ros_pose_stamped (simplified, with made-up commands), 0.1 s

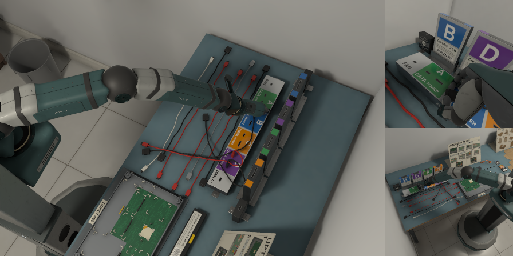R 541 -574 32, 37 12 -92, 14 -99 -8, 8, tips 18 31 105, 18 64 108, 6 45 63. Base. Camera -211 -755 1431, 39 23 -89, 38 -92 -7
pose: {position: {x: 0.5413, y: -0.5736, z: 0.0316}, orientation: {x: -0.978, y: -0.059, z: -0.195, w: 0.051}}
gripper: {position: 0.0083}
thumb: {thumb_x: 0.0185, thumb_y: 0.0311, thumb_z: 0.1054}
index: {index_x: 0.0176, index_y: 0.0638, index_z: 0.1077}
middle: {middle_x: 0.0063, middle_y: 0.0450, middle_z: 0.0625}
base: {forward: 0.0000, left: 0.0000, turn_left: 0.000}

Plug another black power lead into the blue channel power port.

pose: {position: {x: 0.5412, y: -0.5734, z: 0.0296}, orientation: {x: -0.978, y: -0.059, z: -0.193, w: 0.049}}
gripper: {position: 0.0000}
thumb: {thumb_x: 0.0185, thumb_y: 0.0354, thumb_z: 0.1038}
index: {index_x: 0.0175, index_y: 0.0602, index_z: 0.1074}
middle: {middle_x: 0.0063, middle_y: 0.0450, middle_z: 0.0624}
